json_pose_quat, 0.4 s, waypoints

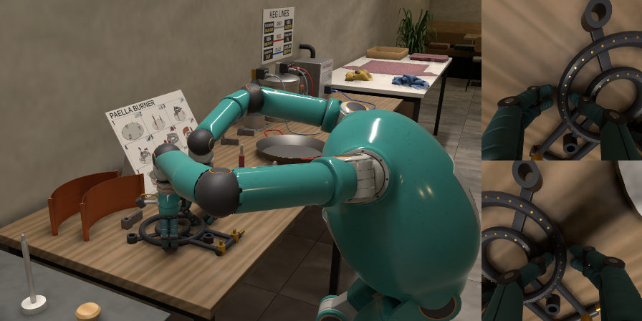R 491 81 17, 1 0 -100, -76 -66 -1, 24, tips 0 -21 146, 12 20 147, -12 20 146. L 531 218 17, 0 -1 -100, 29 -96 1, 24, tips 0 21 145, 12 -21 146, -12 -20 146. Base. Camera 116 1253 650, 20 -92 -34, -97 -22 1
{"right": {"position": [0.491, 0.081, 0.017], "rotation": [0.001, -0.910, 0.415, -0.005], "gripper": 0.024, "thumb": [0.000, -0.021, 0.146], "index": [0.012, 0.020, 0.147], "middle": [-0.012, 0.020, 0.146]}, "left": {"position": [0.531, 0.218, 0.017], "rotation": [0.004, 0.989, 0.149, 0.001], "gripper": 0.024, "thumb": [0.000, 0.021, 0.145], "index": [0.012, -0.021, 0.146], "middle": [-0.012, -0.020, 0.146]}, "base": [0.000, 0.000, 0.000]}

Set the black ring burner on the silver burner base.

{"right": {"position": [0.492, 0.081, 0.015], "rotation": [0.000, -0.910, 0.415, -0.007], "gripper": 0.010, "thumb": [0.000, -0.013, 0.146], "index": [0.012, 0.012, 0.146], "middle": [-0.012, 0.014, 0.146]}, "left": {"position": [0.531, 0.218, 0.014], "rotation": [0.006, 0.989, 0.149, 0.001], "gripper": 0.012, "thumb": [0.000, 0.014, 0.145], "index": [0.012, -0.015, 0.146], "middle": [-0.012, -0.014, 0.146]}}
